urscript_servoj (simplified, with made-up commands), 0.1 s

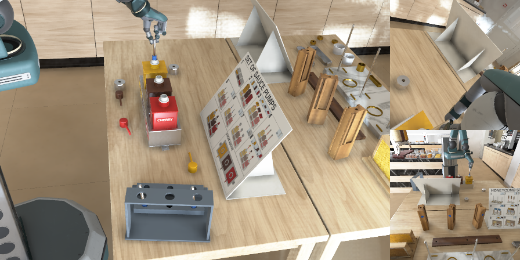R joints -3 24 125 -7 1, 565 46 1047, 2 1 -100, 100 4 2, 1, tips 15 33 124, 16 52 126, 7 45 64. Torso joints 759. Base. Camera 23 -1144 1723, 41 65 -64, 88 -48 7
servoj([-0.0592, 0.4233, 2.1733, -0.1198, 0.0226])
rq_move(254)
set_thumb([0.015, 0.033, 0.124])
set_index([0.016, 0.052, 0.126])
set_middle([0.007, 0.045, 0.064])
set_torso([0.759])
set_base([0.000, 0.000, 0.0000])

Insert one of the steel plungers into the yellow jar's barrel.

servoj([-0.0575, 0.4711, 2.1761, -0.1780, 0.0227])
rq_move(253)
set_thumb([0.017, 0.042, 0.122])
set_index([0.018, 0.047, 0.124])
set_middle([0.007, 0.044, 0.065])
set_base([0.000, 0.000, 0.0002])
